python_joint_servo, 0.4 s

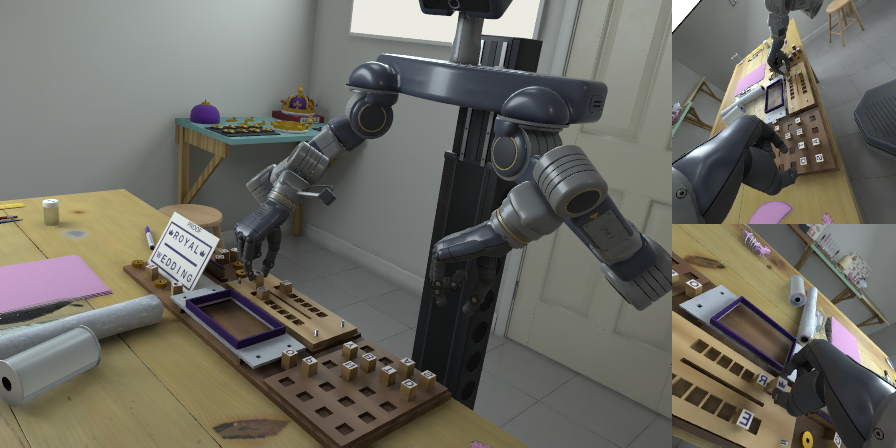R joints 36 48 -79 113 19 -94 57, 464 -88 76, 0 0 -100, 100 0 0, 6, tips 15 32 124, 16 61 125, 6 45 64, -10 42 57, -21 41 52. L joints 74 67 -57 91 99 -103 -55, 415 331 185, 0 0 -100, -31 95 0, 13, tips 15 -27 124, 15 -66 125, 6 -43 74, -10 -40 66, -22 -39 60. Torso joints 488. Base. Camera 1062 742 530, -66 -69 -32, -74 66 10
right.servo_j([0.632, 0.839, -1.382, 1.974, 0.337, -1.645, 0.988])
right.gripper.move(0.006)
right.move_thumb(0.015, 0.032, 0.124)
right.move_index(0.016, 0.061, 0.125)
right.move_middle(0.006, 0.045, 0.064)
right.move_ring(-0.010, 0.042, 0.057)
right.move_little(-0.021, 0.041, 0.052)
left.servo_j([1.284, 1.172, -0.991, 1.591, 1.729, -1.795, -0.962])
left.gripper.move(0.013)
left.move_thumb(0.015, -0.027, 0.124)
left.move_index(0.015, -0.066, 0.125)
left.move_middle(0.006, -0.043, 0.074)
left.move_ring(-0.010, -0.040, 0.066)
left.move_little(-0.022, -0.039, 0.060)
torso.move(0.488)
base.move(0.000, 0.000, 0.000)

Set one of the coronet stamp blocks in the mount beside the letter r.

right.servo_j([0.643, 0.819, -1.404, 1.962, 0.316, -1.621, 0.987])
right.gripper.move(0.000)
right.move_thumb(0.016, 0.037, 0.123)
right.move_index(0.016, 0.055, 0.124)
right.move_middle(0.006, 0.044, 0.065)
right.move_ring(-0.010, 0.041, 0.058)
left.move_index(0.015, -0.067, 0.125)
left.move_middle(0.006, -0.043, 0.075)
left.move_ring(-0.010, -0.040, 0.067)
left.move_little(-0.021, -0.039, 0.060)
